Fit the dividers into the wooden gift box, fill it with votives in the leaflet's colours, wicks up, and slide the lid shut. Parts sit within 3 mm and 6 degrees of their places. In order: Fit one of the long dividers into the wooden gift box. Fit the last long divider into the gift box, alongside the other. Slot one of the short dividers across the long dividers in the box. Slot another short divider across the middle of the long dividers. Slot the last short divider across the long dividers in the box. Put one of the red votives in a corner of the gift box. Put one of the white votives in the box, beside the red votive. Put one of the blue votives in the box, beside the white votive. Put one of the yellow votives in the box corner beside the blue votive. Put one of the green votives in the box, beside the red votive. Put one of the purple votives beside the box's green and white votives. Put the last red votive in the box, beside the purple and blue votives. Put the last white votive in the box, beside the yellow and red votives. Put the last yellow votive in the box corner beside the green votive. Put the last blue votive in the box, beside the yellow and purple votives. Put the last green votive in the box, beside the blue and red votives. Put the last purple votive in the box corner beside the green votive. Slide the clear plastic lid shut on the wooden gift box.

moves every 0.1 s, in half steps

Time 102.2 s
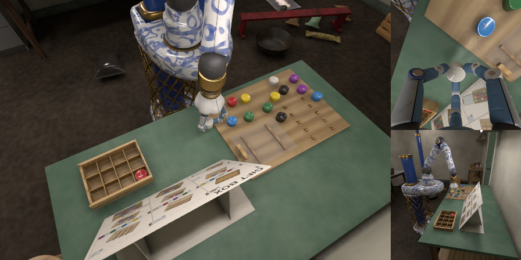C558 R509662354500600500554500416033t500475646i522512646m478512646e513527395

R411498433500504500500t500507498i492495497m508495497e468518459
R412498435t500506498e468520459
R411498433498504501500m507495497
R410498436i493495497
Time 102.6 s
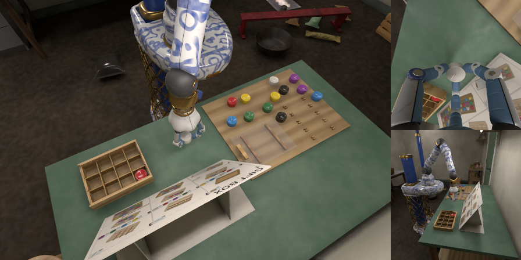C558 R490661340501600500552500414034t500475647i522512646m478512646e505532386

R408500438499502502500m507496497
R408500436499504502500t500506498m506496498
R408500436i494496498
R406502439498504501500
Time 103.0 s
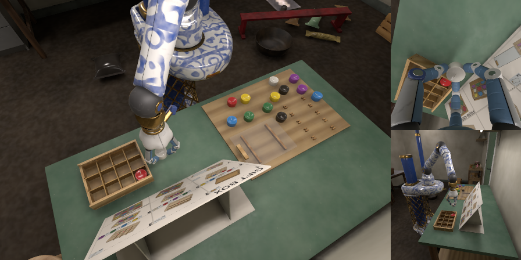C558 R471662326501600500550500413034t500475647i522512646m478512646e496538377

R407504441
R412506444498502501500t500505498
R417508448499504502500m505496498
R429510455i495496498
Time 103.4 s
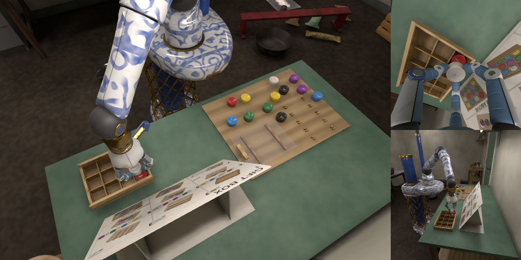C558 R452663314500600500548500412034t500475646i522512647m478512646e485548369

R447512465498504501500
R464512477t500506498i494496498m506496498
R482510486i493496497m507496497
R493508496
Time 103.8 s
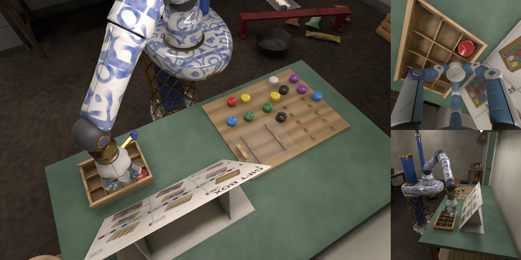C558 R445666309501600500546500411034t500475646i522512647m478512646e480554365

hold
R500500500
Rt500507497i493495497
hold
